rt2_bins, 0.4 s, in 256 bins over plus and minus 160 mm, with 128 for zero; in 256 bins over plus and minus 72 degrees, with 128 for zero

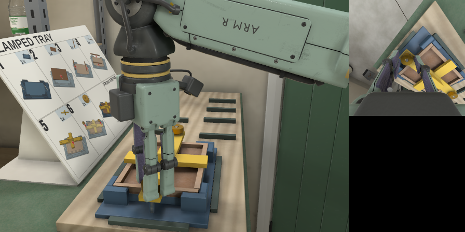R 794 40 85, 0 0 -100, 34 -94 0, 38. Base. Camera 839 457 326, -18 -93 -33, -98 20 -2

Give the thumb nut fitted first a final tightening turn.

0 128 127 150 128 128 130 175 128 128 128
